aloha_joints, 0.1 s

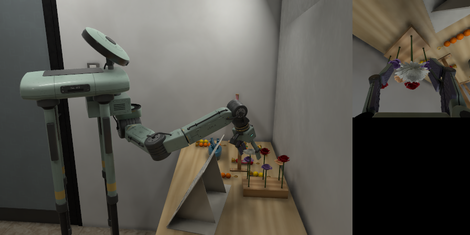R joints 85 90 -66 80 96 -92 -24, 706 -389 208, 38 14 -91, -35 94 0, 79. Torso joints 615. Base. Camera -28 -1615 802, 29 91 -29, 95 -31 -2
[1.491, 1.575, -1.148, 1.404, 1.683, -1.605, -0.417, 0.66, 0.615, 0.000, 0.000, 0.000]

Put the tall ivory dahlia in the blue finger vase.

[1.491, 1.574, -1.148, 1.403, 1.683, -1.606, -0.418, 0.49, 0.615, 0.000, 0.000, 0.000]
